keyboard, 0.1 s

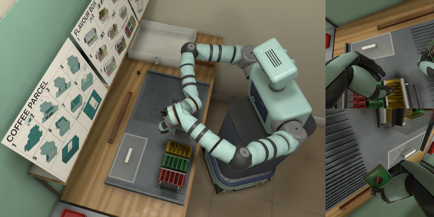R 38 1202 732, -53 48 70, -45 55 -71, 0, tips 13 36 104, 17 46 105, 4 46 105. L 60 1110 578, 39 88 27, 87 -45 21, 22, tips 13 -22 105, 17 -57 105, 3 -57 106. Base. Camera 1343, 2 85 52, 100 -2 0

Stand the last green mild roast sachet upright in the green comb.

R> d10 r9 s10 i6 j5 L> a4 r3 w18 i1 q3 l3
